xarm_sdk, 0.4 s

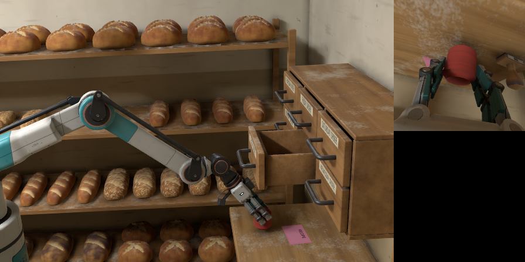R 953 202 73, 61 2 -79, -4 100 0, 63. Camera 728 -1411 958, 0 95 -33, 100 -2 -5
arm.set_servo_cartesian([952.6, 202.2, 73.3, -179.9, 37.5, -177.5])
arm.set_gripper_position(445)

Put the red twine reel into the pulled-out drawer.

arm.set_servo_cartesian([928.4, 194.0, 117.6, -179.8, 38.3, -177.0])
arm.set_gripper_position(378)
